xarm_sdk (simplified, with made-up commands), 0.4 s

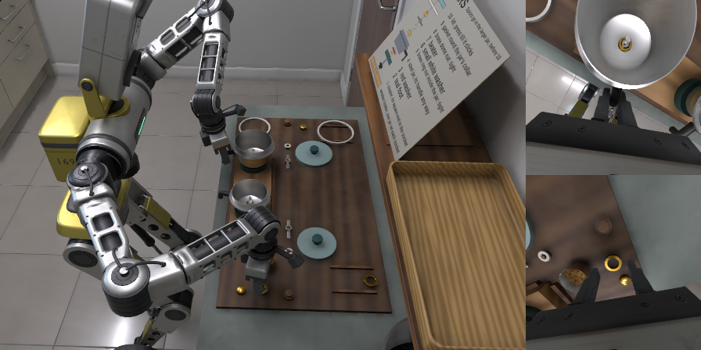R 434 -319 905, 0 0 -100, -20 -98 0, 50. L 315 69 943, 18 6 -98, 32 -95 0, 14. Base. Camera 453 -953 1880, -2 71 -70, 100 3 1
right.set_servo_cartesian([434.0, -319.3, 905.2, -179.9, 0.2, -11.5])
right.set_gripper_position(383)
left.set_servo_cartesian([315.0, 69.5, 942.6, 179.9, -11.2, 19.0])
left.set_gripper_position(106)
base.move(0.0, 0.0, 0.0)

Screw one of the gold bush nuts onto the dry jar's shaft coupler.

right.set_servo_cartesian([434.0, -318.6, 899.8, -179.9, 0.1, -11.5])
left.set_servo_cartesian([315.0, 69.5, 942.8, 179.8, -11.2, 19.0])
left.set_gripper_position(0)
base.move(-0.1, 0.0, 0.0)
